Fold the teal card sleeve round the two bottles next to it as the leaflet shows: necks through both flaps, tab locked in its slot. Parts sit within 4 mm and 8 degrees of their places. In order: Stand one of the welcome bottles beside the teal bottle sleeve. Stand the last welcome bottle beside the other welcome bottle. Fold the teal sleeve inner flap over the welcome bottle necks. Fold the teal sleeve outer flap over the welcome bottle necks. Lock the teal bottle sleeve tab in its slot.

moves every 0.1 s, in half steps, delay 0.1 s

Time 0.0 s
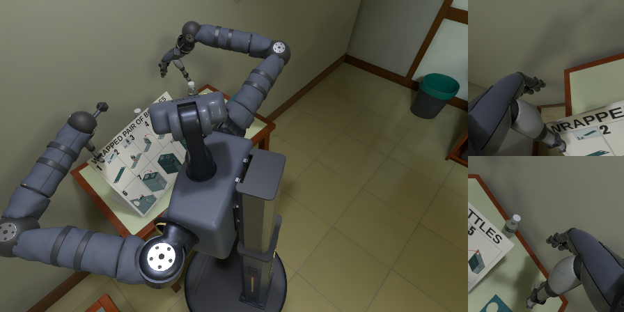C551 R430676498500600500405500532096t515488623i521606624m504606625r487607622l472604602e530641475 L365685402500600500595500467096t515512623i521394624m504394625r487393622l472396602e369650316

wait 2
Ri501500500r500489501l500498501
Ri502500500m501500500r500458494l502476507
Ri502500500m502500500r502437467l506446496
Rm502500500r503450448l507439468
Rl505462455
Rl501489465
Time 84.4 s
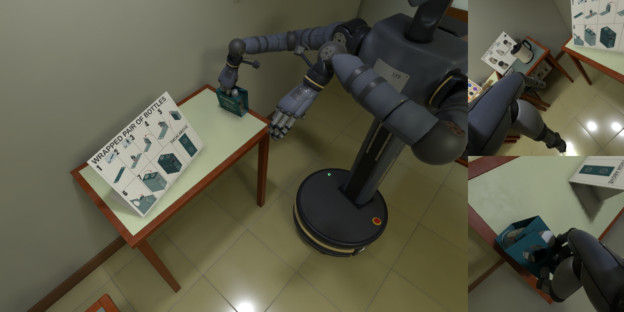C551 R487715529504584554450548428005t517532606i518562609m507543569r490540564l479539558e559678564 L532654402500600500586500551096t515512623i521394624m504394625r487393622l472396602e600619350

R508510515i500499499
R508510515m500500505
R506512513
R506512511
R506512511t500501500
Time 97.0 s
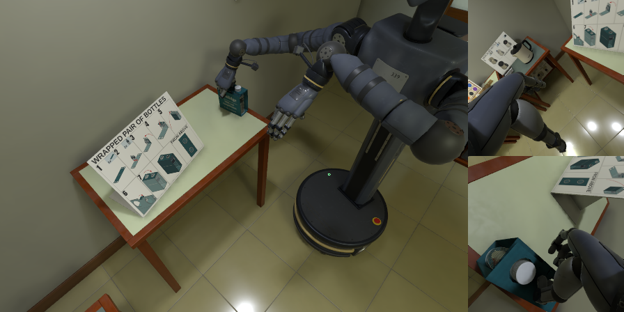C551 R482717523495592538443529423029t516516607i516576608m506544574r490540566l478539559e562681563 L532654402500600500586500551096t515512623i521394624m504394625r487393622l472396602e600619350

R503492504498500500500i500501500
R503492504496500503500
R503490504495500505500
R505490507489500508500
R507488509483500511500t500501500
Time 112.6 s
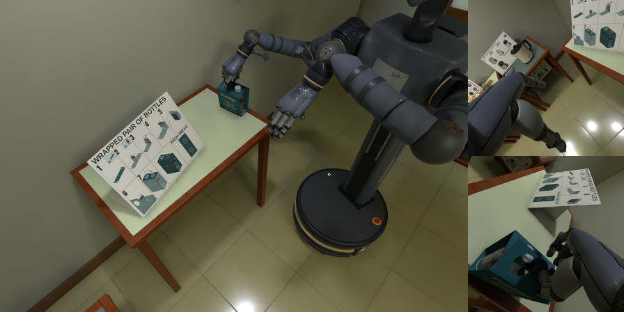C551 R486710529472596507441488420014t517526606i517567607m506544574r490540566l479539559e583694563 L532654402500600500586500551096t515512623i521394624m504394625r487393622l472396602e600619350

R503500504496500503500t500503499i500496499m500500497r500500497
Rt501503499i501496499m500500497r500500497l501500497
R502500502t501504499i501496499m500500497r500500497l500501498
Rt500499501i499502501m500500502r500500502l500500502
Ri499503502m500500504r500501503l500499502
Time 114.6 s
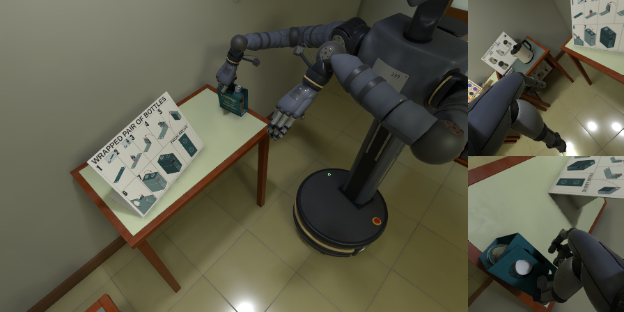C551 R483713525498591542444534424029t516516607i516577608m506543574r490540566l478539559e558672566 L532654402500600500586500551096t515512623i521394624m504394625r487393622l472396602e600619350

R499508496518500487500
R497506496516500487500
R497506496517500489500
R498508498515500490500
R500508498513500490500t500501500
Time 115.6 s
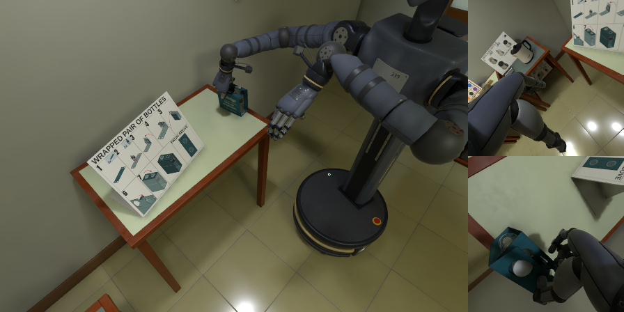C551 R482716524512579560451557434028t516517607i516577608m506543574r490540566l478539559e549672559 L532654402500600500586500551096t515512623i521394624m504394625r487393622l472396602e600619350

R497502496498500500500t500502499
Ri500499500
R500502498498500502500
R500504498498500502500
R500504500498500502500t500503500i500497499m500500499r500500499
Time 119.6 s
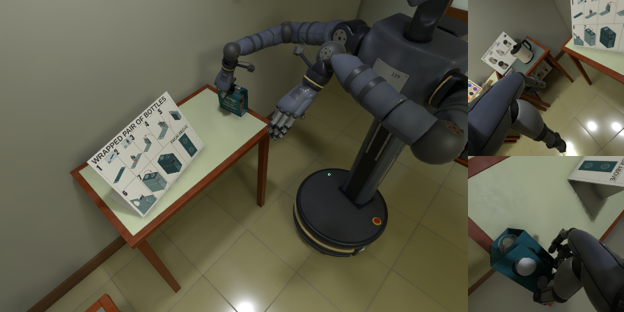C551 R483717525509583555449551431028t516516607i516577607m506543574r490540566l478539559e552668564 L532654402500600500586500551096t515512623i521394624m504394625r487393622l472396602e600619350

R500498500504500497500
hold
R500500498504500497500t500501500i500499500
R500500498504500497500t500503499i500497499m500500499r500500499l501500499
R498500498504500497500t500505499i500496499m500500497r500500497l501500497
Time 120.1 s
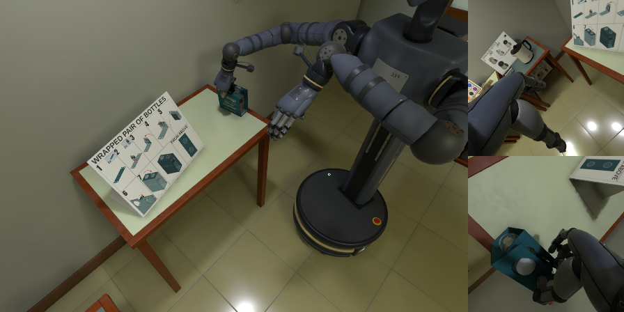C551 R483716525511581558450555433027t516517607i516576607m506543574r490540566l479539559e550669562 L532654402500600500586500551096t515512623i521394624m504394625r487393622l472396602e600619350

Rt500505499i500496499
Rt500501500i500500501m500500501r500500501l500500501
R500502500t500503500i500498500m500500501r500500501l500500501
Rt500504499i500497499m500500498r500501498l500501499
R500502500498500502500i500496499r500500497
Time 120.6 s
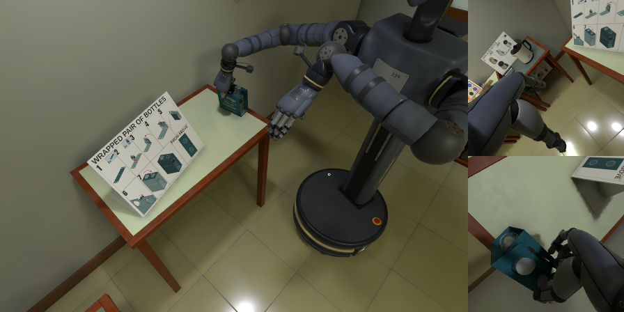C551 R483716525511580559450556433025t516519607i516574607m506543573r490540565l479539558e550669561 L532654402500600500586500551096t515512623i521394624m504394625r487393622l472396602e600619350

R500504498496500503500m500500497r500500497l500500497
R500502500496500503500t500504499m500500497r499501498l500501498
R500502500494500503500t501504500i500498500
Ri500498500m500500498r500501498l500501499
Rt501504500i500497500m500501498l500500499
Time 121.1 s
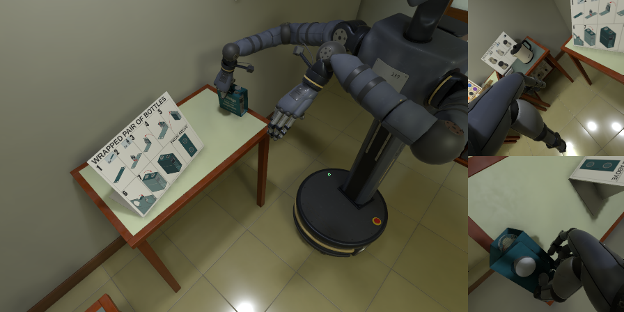C551 R483717525509583556449552431020t516522606i517571607m506544568r490541560l478541555e551669563 L532654402500600500586500551096t515512623i521394624m504394625r487393622l472396602e600619350

Ri500498500
Rt500502500
Rm500500501r500500501l501500501
hold
R500502498r500500501l500500501
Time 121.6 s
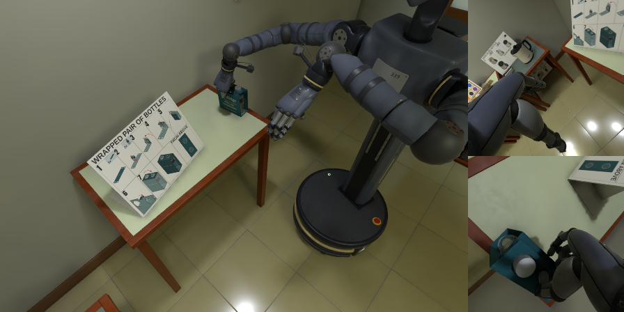C551 R483717525509583556449552431018t516524606i517570607m506544567r490541560l479540554e551669563 L532654402500600500586500551096t515512623i521394624m504394625r487393622l472396602e600619350

R497502496t500499500i500501500m500500499r500500499l499500499
R498502498498500502500t500497501i500503500
Rt499496501i499504500l500500499
hold
R500500500t499498500
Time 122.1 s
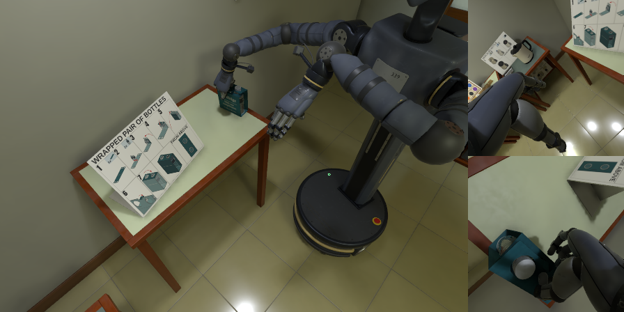C551 R483717525508583555448551431023t516521607i517573607m506544566r490541559l478540554e551669563 L532654402500600500586500551096t515512623i521394624m504394625r487393622l472396602e600619350

Rt500499499
hold
hold
hold
R502500500498500502500
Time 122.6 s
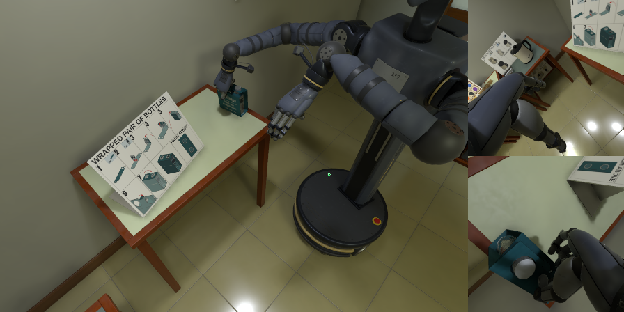C551 R482717525509583555448551431025t515519606i517573607m506544566r490541559l478540554e551669563 L532654402500600500586500551096t515512623i521394624m504394625r487393622l472396602e600619350

R502500500494500503500t501500500
R502500502494500503500
R500498502496500503500t501501500
R500500502497500505500
R500500500497500505500
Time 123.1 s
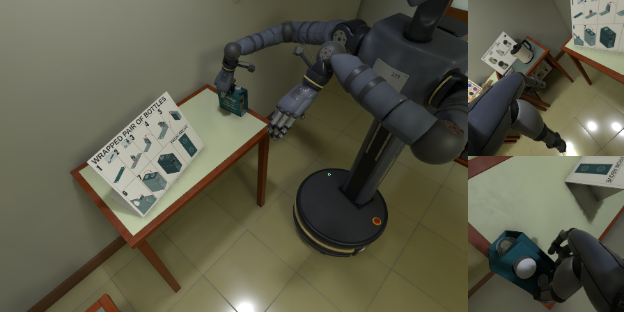C551 R483717525506585552447547429024t516519606i517573607m506544566r490541559l478540554e554667565 L532654402500600500586500551096t515512623i521394624m504394625r487393622l472396602e600619350

R500502500496500503500
R500502498494500503500
R500504500
R500504500496500503500
hold
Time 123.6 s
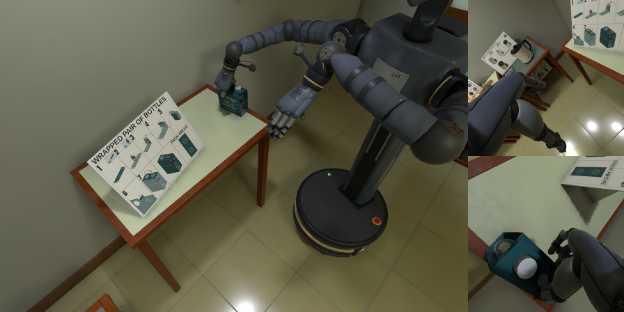C551 R483718525504587549446543428024t516520606i517573607m506544566r490541559l478540554e555667566 L532654402500600500586500551096t515512623i521394624m504394625r487393622l472396602e600619350

hold
hold
hold
R500502500498500502500
R500502500496500503500
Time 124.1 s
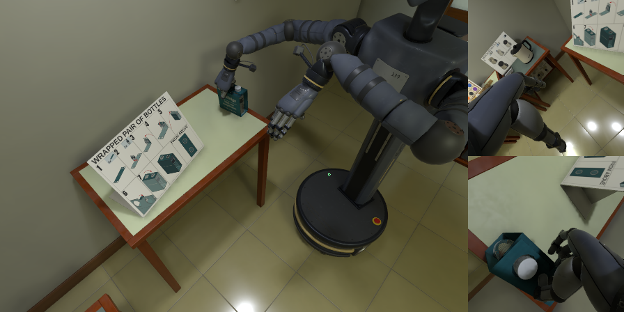C551 R483718525503588548446542427024t516520606i517573607m506544566r490541559l478540554e556667567 L532654402500600500586500551096t515512623i521394624m504394625r487393622l472396602e600619350

hold
hold
R500502498
hold
hold
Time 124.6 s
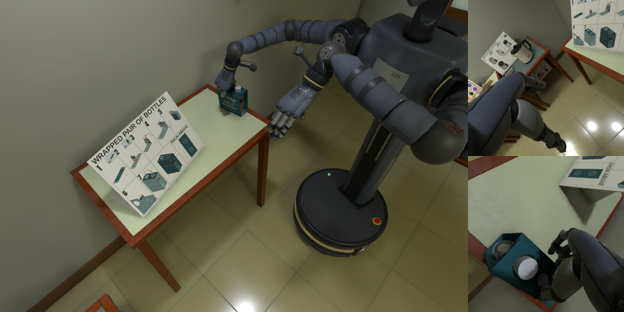C551 R483718524502588547445540427024t516520606i517573607m506544566r490541559l478540554e556667567 L532654402500600500586500551096t515512623i521394624m504394625r487393622l472396602e600619350

Rt500499500
Rm500499508r500499507l501499506
R500500502504500497500t500502500i500498500m500499507r500499506l501499505
R500500502507500495500t501504500i501496500m500500503r500500503l501500502
R500500502507500495500m500500498r499501498l500500498
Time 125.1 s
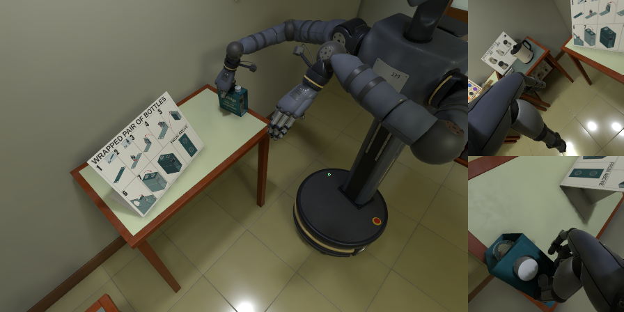C551 R483718525504588548446542427023t516520606i517572607m506543573r490540565l479539558e555667566 L532654402500600500586500551096t515512623i521394624m504394625r487393622l472396602e600619350

R500502502505500495500t500504500m500500497r500500497
R500502502504500497500t501504499i500497499m500500497r500500497l500500498
hold
R502502500t501503500
R502502500498500502500t500503500i500498500
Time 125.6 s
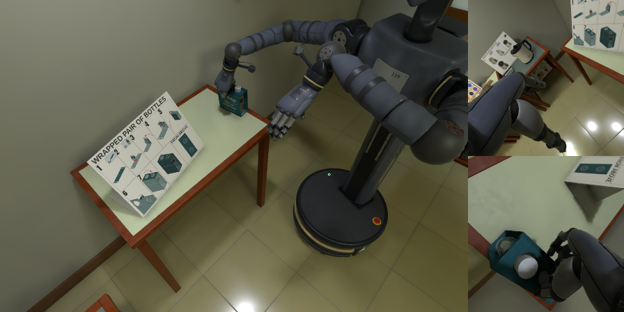C551 R483718525506585552447547429016t517524605i517568606m506544569r490541561l479540555e554667565 L532654402500600500586500551096t515512623i521394624m504394625r487393622l472396602e600619350

R502502500495500505500i500498500
R502502502493500505500t500503500i500497500
R500504502495500505500t501503500e510490511
R500502500496500503500i500497500e507494507
R500502500t501503500
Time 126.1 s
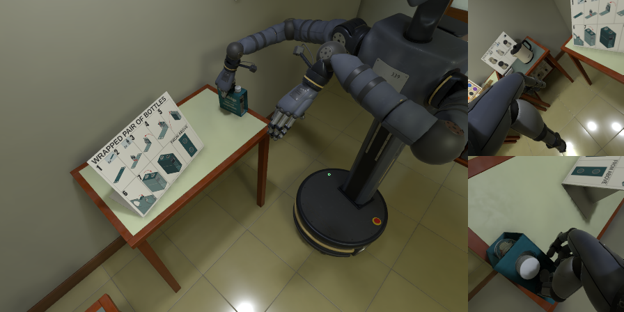C551 R483719525503588548445541427012t516528605i518566607m506544569r490541561l479540555e556666568 L532654402500600500586500551096t515512623i521394624m504394625r487393622l472396602e600619350

R500504500498500500500i500497500
Rt501503500i500497499
hold
Rt501503500i500496499
Ri501496499
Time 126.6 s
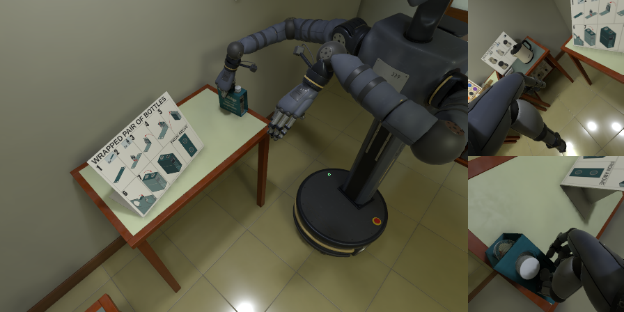C551 R483719525503588547445540427010t516529605i518565607m506544569r490541561l479540555e556666568 L532654402500600500586500551096t515512623i521394624m504394625r487393622l472396602e600619350

R500502502
R500492502t501499501i500500499m500500502r500500501l500500501
R500482502t500493502i499507500m500500504r500500502l500500502
R500474500t498488501i498512500m500500505r500499505
R502472500t499490501i499511501m500500504l500500502
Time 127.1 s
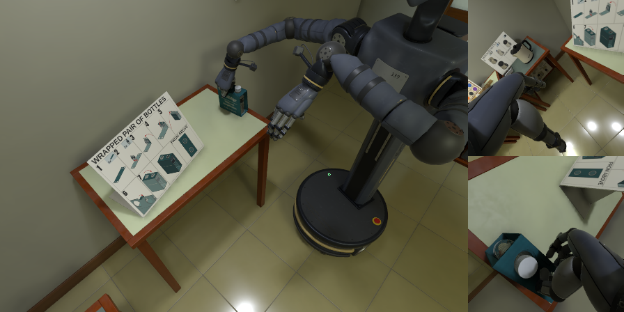C551 R483716525503588547445540427015t517526607i517569607m506543571r490541563l478540557e556664568 L531654402500600500586500551096t515512623i521394624m504394625r487393622l472396602e600619350

R502468500t499494500i499506500r500500502l500500502
R500464500t500497500r500500501
R500454502502500500500
R501446504
R502452502502500498500l501499501
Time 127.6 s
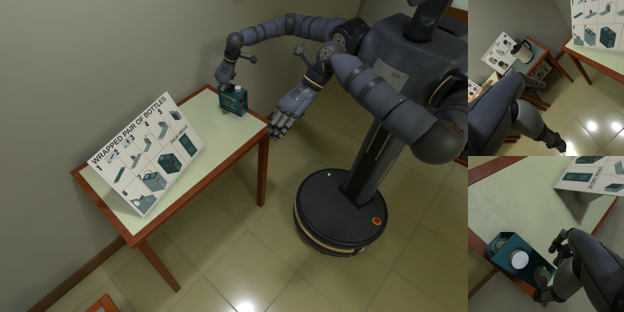C551 R483706525503588547445541427028t516517607i516577608m506543574r490540566l478540559e555659569 L531654402500600500586500551096t515512623i521394624m504394625r487393622l472396602e600619350

R502466500502500498500
R500482500
hold
hold
hold
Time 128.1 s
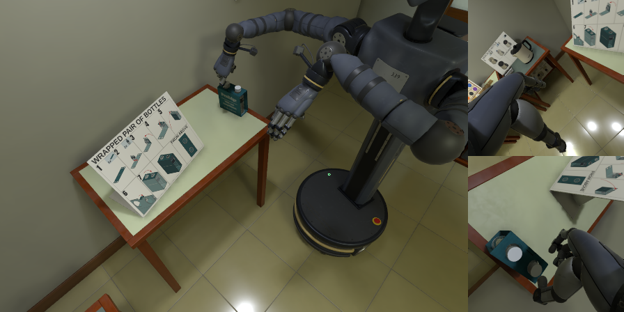C551 R483700526503588548446542427028t516517607i516577608m506543574r490540566l479539560e554656569 L532654402500600500586500551096t515512623i521394624m504394625r487393622l472396602e600619350

hold
hold
hold
hold
hold
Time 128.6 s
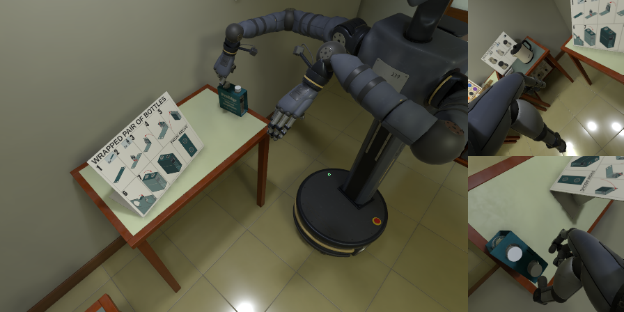C551 R483700526504588548446542427028t516517607i516577608m506543574r490540566l479539560e554656569 L532654402500600500586500551096t515512623i521394624m504394625r487393622l472396602e600619350

hold
hold
hold
hold
hold
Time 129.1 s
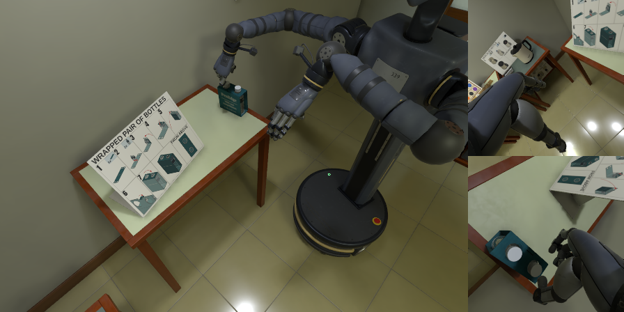C551 R483700526503588548446542427028t516517607i516577608m506543574r490540566l479539560e554656569 L532654402500600500586500551096t515512623i521394624m504394625r487393622l472396602e600619350

done
